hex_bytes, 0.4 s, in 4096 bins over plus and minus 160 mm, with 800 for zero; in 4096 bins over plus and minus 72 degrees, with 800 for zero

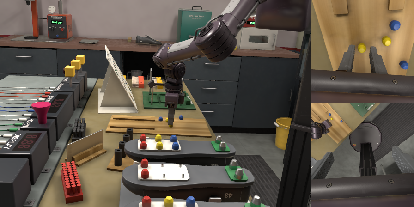R 226 -103 1371, 0 100 0, 58 0 81, 110. L 86 451 1147, 0 100 0, 16 0 99, 27. Base. Camera 487, 2 32 95, 100 -5 0

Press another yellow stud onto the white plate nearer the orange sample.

8008008008008008000007F88068A9800800800C0C800800800
